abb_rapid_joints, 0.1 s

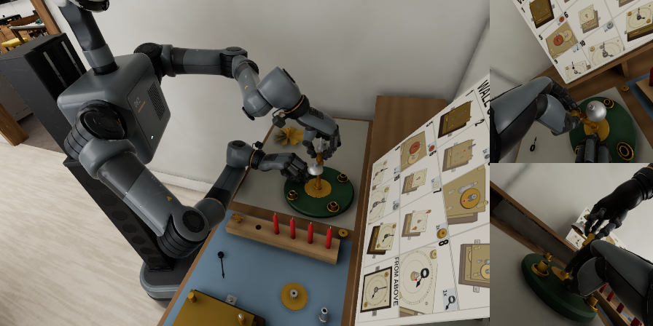R joints 40 41 -81 107 -31 -102 108, 563 -123 41, 64 -32 -70, 63 -32 71, 12, tips 17 33 123, 25 61 124, 6 61 124, -13 40 67. L joints 81 18 -69 85 46 -83 76, 606 -151 159, 0 -1 -100, -99 13 0, 13, tips 17 -31 123, 25 -60 124, 6 -62 124, -13 -41 59. Torso joints 563. Base. Camera 475 -691 629, -11 74 -66, 99 2 -14
T_ROB_R: MoveAbsJ [40.3,40.9,-80.6,106.9,-31.4,-102.1,108.4], vmax, fine, tool0;
T_ROB_R: g_MoveTo 12.0;
T_ROB_R: Set_thumb [17.1,32.5,122.8];
T_ROB_R: Set_index [24.8,60.8,124.3];
T_ROB_R: Set_middle [5.6,61.3,124.1];
T_ROB_R: Set_ring [-13.1,40.3,66.6];
T_ROB_L: MoveAbsJ [81.2,17.7,-68.7,85.3,46.0,-83.0,75.8], vmax, fine, tool0;
T_ROB_L: g_MoveTo 13.4;
T_ROB_L: Set_thumb [17.1,-31.0,123.0];
T_ROB_L: Set_index [24.6,-59.6,124.3];
T_ROB_L: Set_middle [5.6,-62.2,124.5];
T_ROB_L: Set_ring [-13.3,-40.6,59.3];
Set_torso [562.9];
Set_base [0.0,0.0,0.0];

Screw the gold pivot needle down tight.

T_ROB_R: MoveAbsJ [40.2,41.1,-80.6,106.8,-31.0,-101.7,108.4], vmax, fine, tool0;
T_ROB_R: g_MoveTo 24.8;
T_ROB_R: Set_thumb [15.8,19.3,124.8];
T_ROB_R: Set_index [24.8,60.7,124.3];
T_ROB_R: Set_middle [5.6,61.5,124.2];
T_ROB_R: Set_ring [-13.1,40.3,66.5];
T_ROB_L: MoveAbsJ [79.1,23.5,-66.6,88.6,53.7,-69.2,51.3], vmax, fine, tool0;
T_ROB_L: g_MoveTo 0.1;
T_ROB_L: Set_thumb [18.1,-45.6,119.0];
T_ROB_L: Set_index [24.2,-53.1,122.3];
T_ROB_L: Set_middle [5.6,-54.7,121.5];
T_ROB_L: Set_ring [-13.3,-41.6,57.3];
Set_torso [561.1];
